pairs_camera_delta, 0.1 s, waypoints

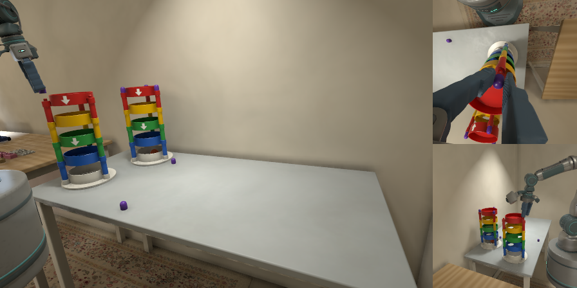R -643 -200 865, 21 89 40, -68 -16 71, 20. Base. Camera 397, -6 -96 -28

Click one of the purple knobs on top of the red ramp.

position x=+4 y=+9 z=+2 rotation rx=+1.6 ry=-0.1 rz=+1.6 grip=-18 | base forward=+0 left=+1 turn_left=+0.0
